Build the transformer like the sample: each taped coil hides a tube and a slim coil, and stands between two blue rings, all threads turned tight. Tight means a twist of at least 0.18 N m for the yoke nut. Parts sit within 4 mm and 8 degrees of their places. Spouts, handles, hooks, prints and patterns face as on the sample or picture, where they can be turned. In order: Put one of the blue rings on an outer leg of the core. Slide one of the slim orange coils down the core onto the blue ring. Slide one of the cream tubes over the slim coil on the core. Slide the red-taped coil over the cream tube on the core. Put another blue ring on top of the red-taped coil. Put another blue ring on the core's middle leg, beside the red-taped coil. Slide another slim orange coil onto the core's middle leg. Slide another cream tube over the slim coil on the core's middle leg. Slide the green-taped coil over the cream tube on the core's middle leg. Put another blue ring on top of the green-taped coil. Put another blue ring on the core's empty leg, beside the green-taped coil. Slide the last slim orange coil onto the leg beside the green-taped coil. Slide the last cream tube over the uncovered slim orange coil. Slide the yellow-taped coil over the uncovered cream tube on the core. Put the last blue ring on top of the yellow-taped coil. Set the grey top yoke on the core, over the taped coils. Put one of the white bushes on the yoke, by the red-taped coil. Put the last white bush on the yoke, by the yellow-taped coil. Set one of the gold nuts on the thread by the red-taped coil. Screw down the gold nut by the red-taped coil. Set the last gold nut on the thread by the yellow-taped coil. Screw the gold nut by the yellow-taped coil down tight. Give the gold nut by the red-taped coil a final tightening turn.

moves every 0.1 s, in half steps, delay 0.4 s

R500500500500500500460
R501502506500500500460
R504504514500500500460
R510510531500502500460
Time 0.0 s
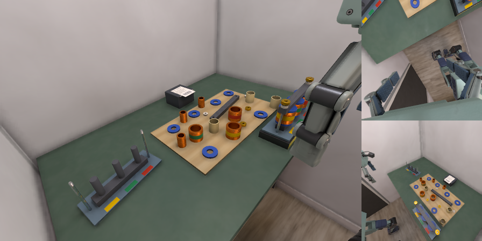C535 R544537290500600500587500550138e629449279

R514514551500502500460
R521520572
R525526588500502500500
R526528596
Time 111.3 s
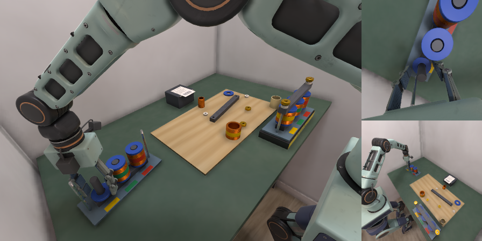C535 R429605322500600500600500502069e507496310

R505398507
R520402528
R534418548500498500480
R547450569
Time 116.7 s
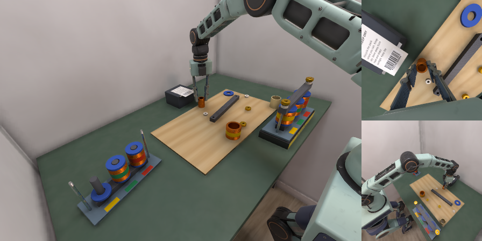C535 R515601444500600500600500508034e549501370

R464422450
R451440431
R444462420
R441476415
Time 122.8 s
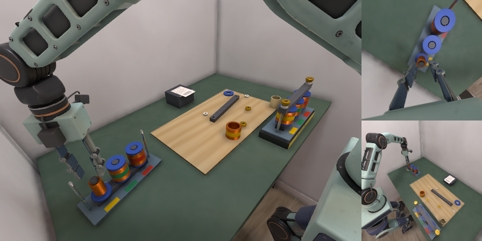C535 R430583323499600500600501509045e512487310

R590502559
R592510557500498498500
R592510557500498498500
R592510557500498498500
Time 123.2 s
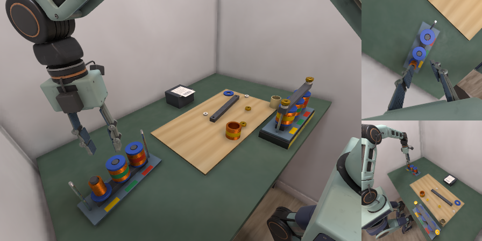C535 R444570332499600500600501509055e523474312

R592510557500498498500
R592510559500498498500
R592510559
R592510559
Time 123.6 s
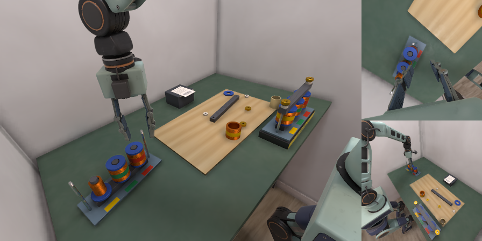C535 R464572345499600500599501511055e537464316

R592510557500498498500
R592510557
R592510559502498500500
R592510557
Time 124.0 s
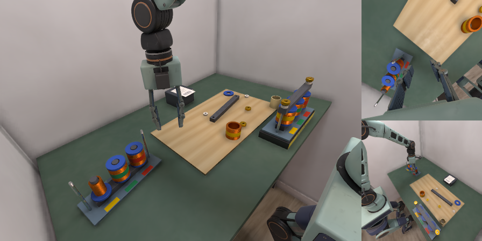C535 R485575357500600500599501512055e548459319

R590510557500498498500
R590510557500498498500
R592510557
R594510559502498500500
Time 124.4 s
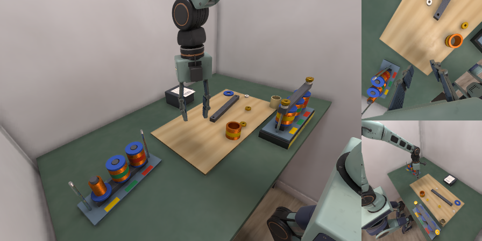C535 R505577370499600500599501513055e557456321

R592510559
R592512559500498498500
R592512559
R592512557
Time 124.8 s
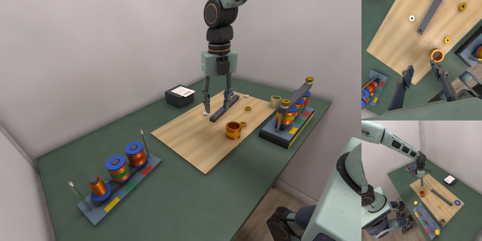C535 R526579383499600500599501515055e563455324

R592508557502498500500
R592510557
R590510557500498498500
R590512557500498498500
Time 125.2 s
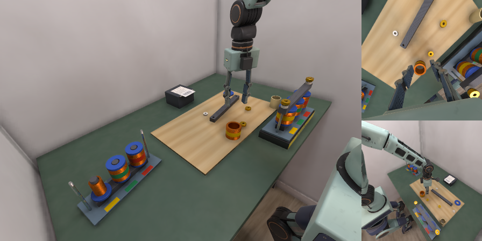C535 R546582396500600499599500516055e568457330

R592510557
R594510557502498500500
R592512557
R590514557
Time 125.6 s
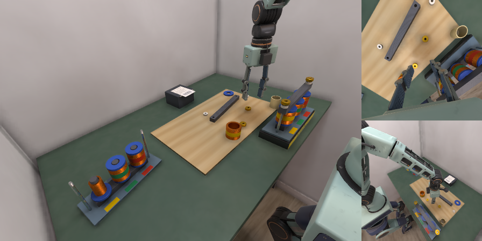C535 R566584408500600499598500518055e573460339

R585516556502498498500
R572524546
R555530536
R528528519
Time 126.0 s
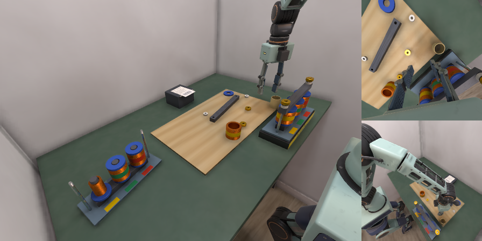C535 R587586421499600499598501519055e580465349

R509522505
R500512500
hold
hold
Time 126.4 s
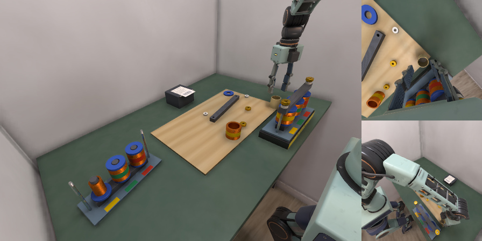C535 R601592430500600499598500520055e586473358

hold
R500508500
R500516498
R500528498
R500534498
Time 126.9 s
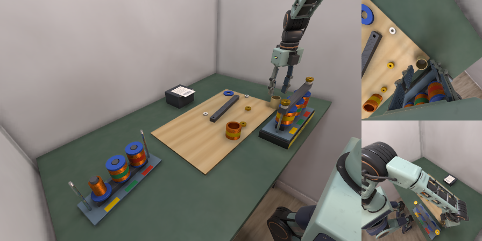C535 R602594430500600500598500520055e587474360

R500532498
R500520500
R500510500
hold
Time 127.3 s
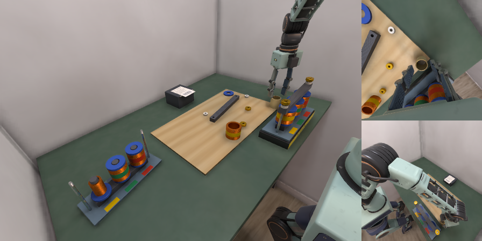C535 R601597430500600500598499520055e587476361

hold
R500498500500500500482
hold
hold
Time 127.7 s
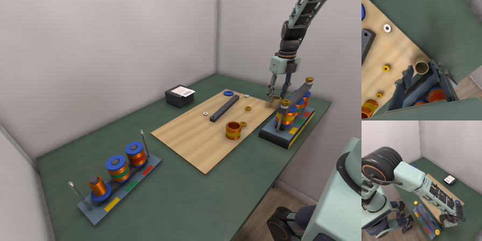C535 R601602430500600500598500520055e587478363

hold
hold
hold
R500498500500500500496
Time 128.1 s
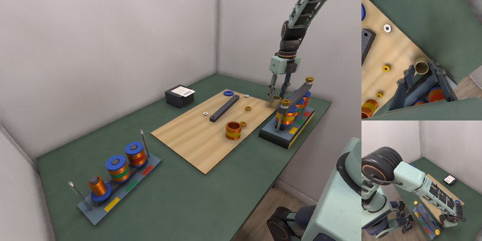C535 R601602430500600500598500520042e587478363

R500490500
R500478500
R498458498
R491438495
R476422487
R459420475
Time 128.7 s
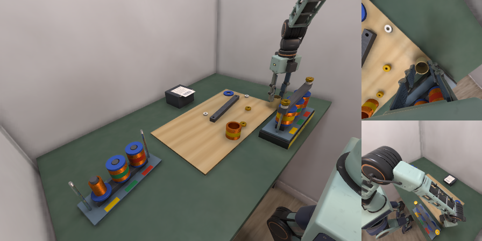C535 R601601430500600500598500520041e587477362

R439436461
R421458449498502500500
R413480444
R411492445
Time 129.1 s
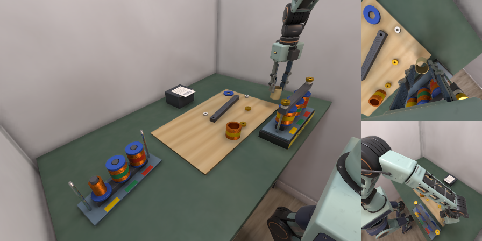C535 R598586428500600501598500520041e586471356

R411496445498502502500
R408494443
R408494443
R408496441498502500500
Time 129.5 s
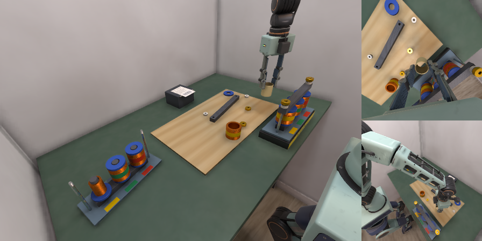C535 R580578417501600501598499519041e579462344

R408496443
R409496445500502500500
R408494443
R410494443498502502500
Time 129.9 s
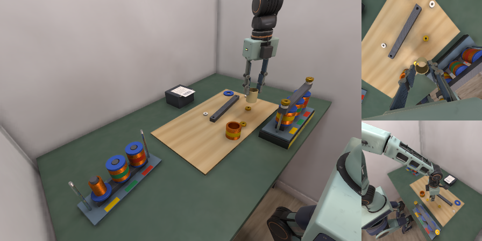C535 R560577404500600500598500518041e573457334

R410496443498502502500
R408496443
R408494443500502500500
R408494443
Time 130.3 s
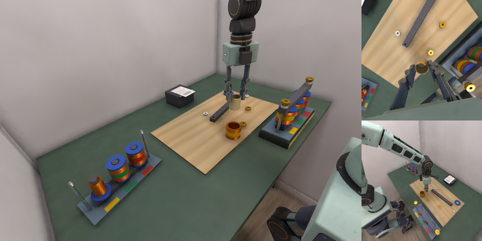C535 R540576392501600501599499516041e568455327

R408496443498502502500
R408496443498502502500
R410496443
R410496443500502500500
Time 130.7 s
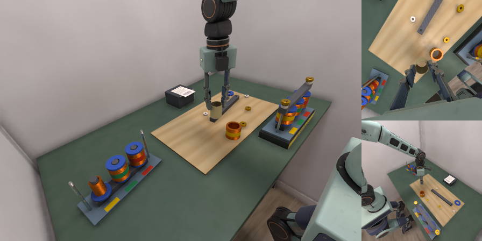C535 R520575379501600501599499515041e564455322

R409496445
R408496443
R410496443500502502500
R410494443
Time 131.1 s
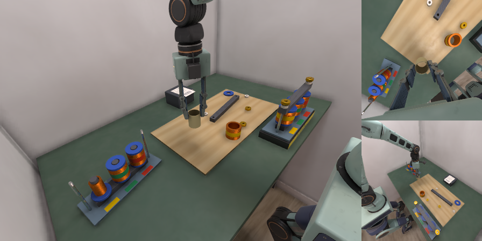C535 R499574366500600500599500513041e557456320

R410494443498502502500
R408496443e452526500
R408496443
R410496443500502502500
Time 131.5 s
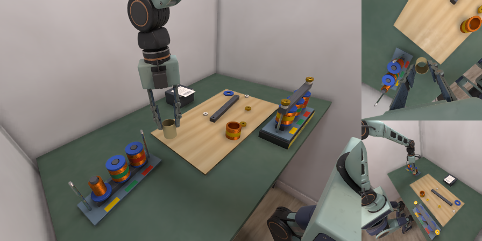C535 R479573354501600501599499512041e547459318

R410496443
R411498445500502500500
R411500445
R413504446500502502500
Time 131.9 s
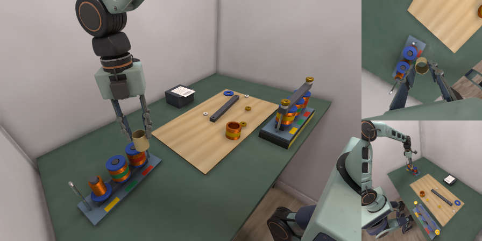C535 R459572341500600500599500511041e536465317

R428514454
R445526466
R472528483
R491522495
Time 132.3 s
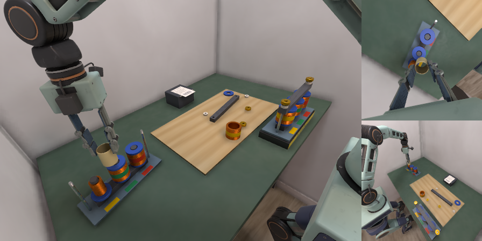C535 R439571328501600500600499509041e523475313

R500512502
hold
hold
R500498500
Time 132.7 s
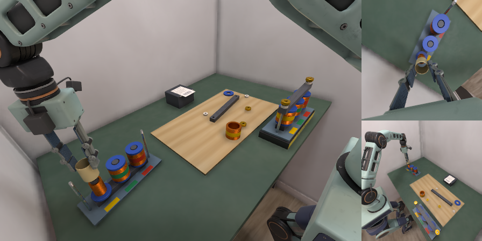C535 R429577322500600500600500509041e513485310

R500500500
R500506500
R500512500
R500518500
R500520500
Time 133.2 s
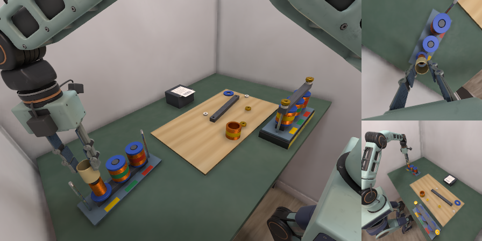C535 R429578322500600500600500509041e513485311

R500522500
R500522500
R500530500
R500538500
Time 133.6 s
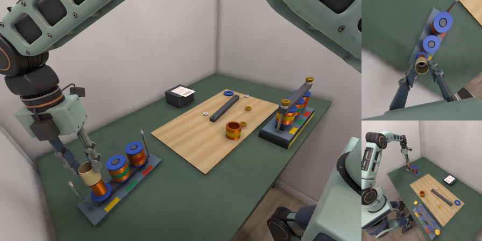C535 R429580322500600500600500509041e513486311

R500540500
R500538500
R500528500
R500518500
